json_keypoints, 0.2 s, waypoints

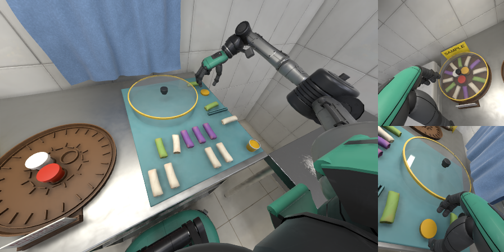R 602 -372 64, 0 0 -100, 25 97 0, 52, tips 15 13 124, 24 80 125, 6 80 125, -10 40 66, -21 39 60. L 337 480 299, 0 0 -100, -94 -33 0, 96, tips 15 12 123, 21 -106 124, 4 -106 125, -13 -107 122, -28 -104 102. Base. Head -26 38. Camera 181 -38 387, 53 -34 -77, -43 -90 11
{"right": {"points": [602.6, -372.1, 184.3, 593.3, -406.4, 64.2, 611.1, -336.7, 64.4], "thumb": [14.9, 13.2, 124.4], "index": [24.0, 80.2, 125.2], "middle": [6.3, 80.2, 125.3], "ring": [-9.5, 40.3, 65.5], "little": [-21.4, 39.5, 59.5]}, "left": {"points": [336.9, 479.6, 419.0, 282.5, 460.3, 298.8, 391.8, 499.2, 299.1], "thumb": [15.1, 12.0, 123.1], "index": [21.1, -105.7, 124.2], "middle": [4.0, -106.2, 125.3], "ring": [-12.5, -106.9, 121.5], "little": [-28.1, -104.4, 102.2]}, "base": [0.0, 0.0, 0.000], "head": [-0.454, 0.672]}

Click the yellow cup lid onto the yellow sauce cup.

{"right": {"points": [602.3, -371.1, 167.3, 593.5, -405.8, 47.3, 611.9, -336.2, 47.4], "thumb": [15.0, 13.1, 124.4], "index": [23.3, 79.8, 125.2], "middle": [6.2, 80.0, 125.2], "ring": [-9.5, 40.2, 65.2], "little": [-20.7, 39.5, 59.7]}, "left": {"points": [336.8, 479.6, 418.9, 282.5, 460.3, 298.8, 391.8, 499.2, 299.1]}, "base": [0.2, 0.0, 0.000]}
